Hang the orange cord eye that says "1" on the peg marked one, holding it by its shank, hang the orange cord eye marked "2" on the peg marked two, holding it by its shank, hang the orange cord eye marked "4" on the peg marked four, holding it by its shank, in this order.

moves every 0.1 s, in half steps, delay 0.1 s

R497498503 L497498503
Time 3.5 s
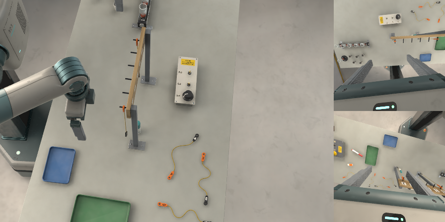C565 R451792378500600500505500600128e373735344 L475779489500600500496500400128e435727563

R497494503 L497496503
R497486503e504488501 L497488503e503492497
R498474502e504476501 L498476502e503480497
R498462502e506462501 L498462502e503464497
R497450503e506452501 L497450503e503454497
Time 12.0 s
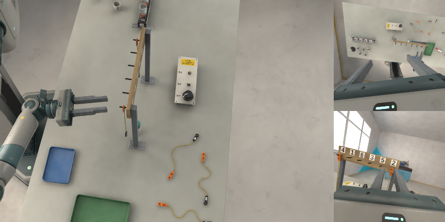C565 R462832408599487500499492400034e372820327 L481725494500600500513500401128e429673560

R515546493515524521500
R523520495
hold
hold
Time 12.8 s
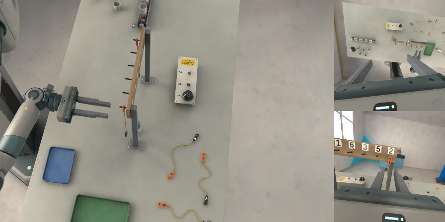C565 R464840406599500485485500401034e367831338 L481725494500600500513500401128e429673560

hold
R498496502
hold
R497496503
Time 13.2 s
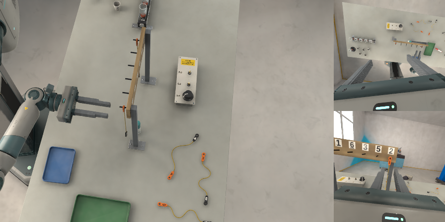C565 R464840406599500485485500401034e367831338 L481725494500600500513500401128e429673560

hold
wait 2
R518488500
R542478497500498500500
R564474494
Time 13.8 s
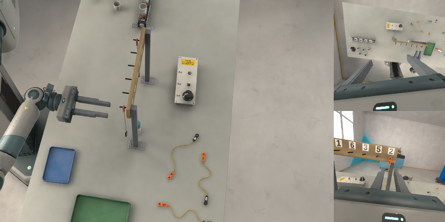C565 R465839407599500485485500401034e367831338 L481725494500600500513500401128e429673560

R572478492
R564484494
R548490496
R526496498
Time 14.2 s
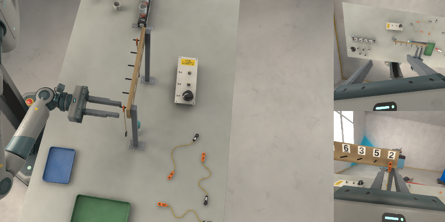C565 R476836405599500486486500401034e375831337 L481725494500600500513500401128e429673560

hold
hold
hold
hold
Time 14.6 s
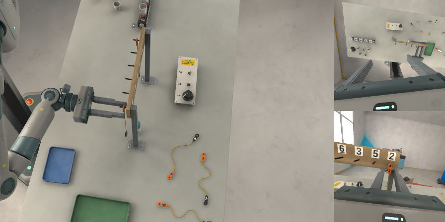C565 R480836405599500486486500401034e377831337 L481725494500600500513500401128e429673560

hold
R498498500500500500466
hold
hold
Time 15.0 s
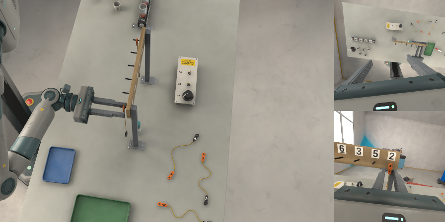C565 R480836405599500486486500401013e377831337 L481725494500600500513500401128e429673560

hold
hold
hold
hold
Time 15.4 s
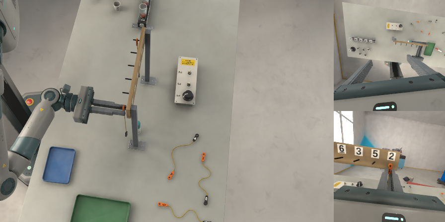C565 R480836405599500486486500401011e377831337 L481725494500600500513500401128e429673560

hold
R489496505
R479494505
R463494508e485496499
R452496513
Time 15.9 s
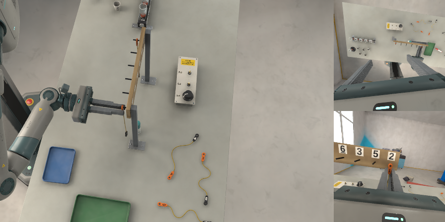C565 R478835405599500486486500401011e377831337 L481725494500600500513500401128e429673560

R447498530
R452498551
R470498578
R489498601
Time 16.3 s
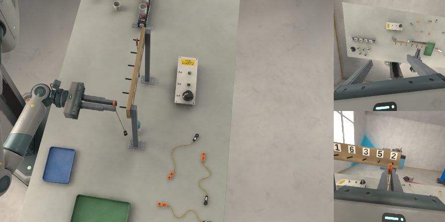C565 R470835410599500486486500401011e372833340 L481725494500600500513500401128e429673560

R507498617e514580620
R513498626e524578628
R516498630e529570633
R516498630e528560635
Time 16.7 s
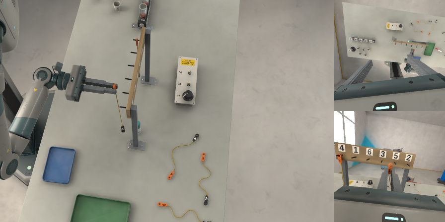C565 R471835429599500485485500401011e372846358 L481725494500600500513500401128e429673560

R516498628e527550631
R514498622e525540624
R514498610e524530611
R517498595e525520597
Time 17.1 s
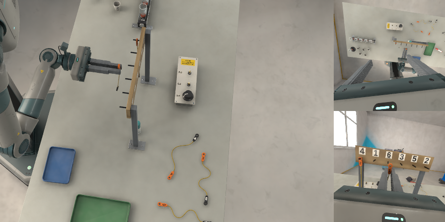C565 R474835450599500485485500401011e376855381 L481725494500600500513500401128e429673560

R523498575e527514576
R528498555e531508557
R530498532
R528498514
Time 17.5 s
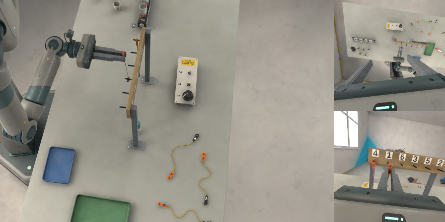C565 R478835462599500486486500401011e380858395 L481725495500600500513500401128e429673560

hold
R508498498
hold
R500498498
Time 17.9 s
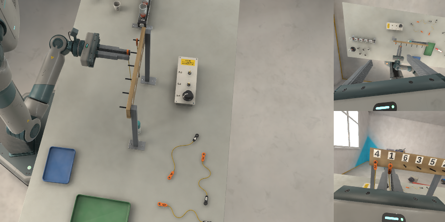C565 R481835463599500486486500401011e383858397 L481725494500600500513500401128e429673560

hold
hold
hold
hold
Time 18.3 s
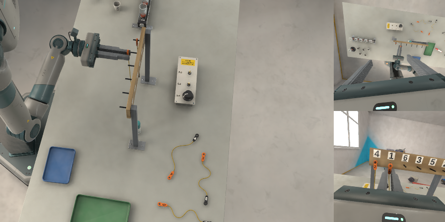C565 R481835463599500486486500401011e383858397 L481725494500600500513500401128e429673560

R498498498
hold
hold
hold
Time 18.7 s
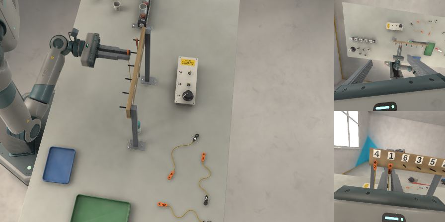C565 R481835463599500486486500401011e383858397 L481725494500600500513500401128e429673560

hold
hold
hold
hold
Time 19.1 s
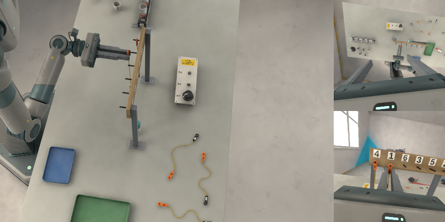C565 R481835463599500486486500401011e383858397 L481725494500600500513500401128e429673560

R498498498
hold
hold
hold
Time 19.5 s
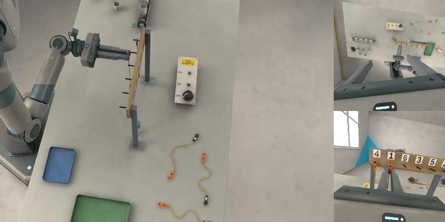C565 R481835463599500486486500401011e383858397 L481725494500600500513500401128e429673560

hold
hold
hold
hold
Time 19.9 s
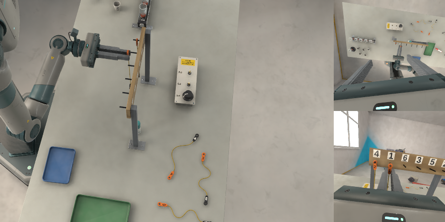C565 R481835463599500486486500401011e383858397 L481725494500600500513500401128e429673560

hold
hold
hold
hold
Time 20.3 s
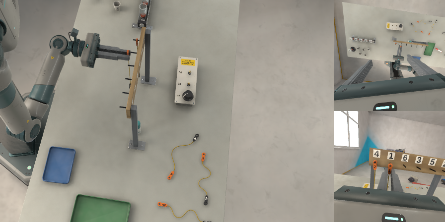C565 R481835463599500486486500401011e383858397 L481725494500600500513500401128e429673560

hold
R502498500
R506498499
R512498497
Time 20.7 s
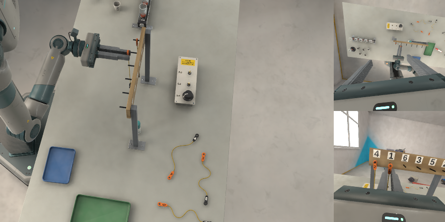C565 R481835463599500486486500401011e383858397 L481725494500600500513500401128e429673560

R516498497
R520498496
R520500496
R520500496
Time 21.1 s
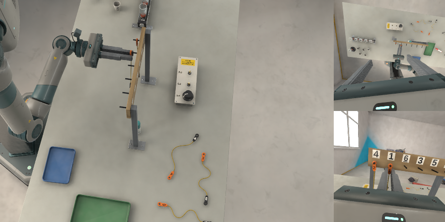C565 R485835463599500486486500401011e385858397 L481725494500600500513500401128e429673560

R516500497
R512500497
hold
R500498500
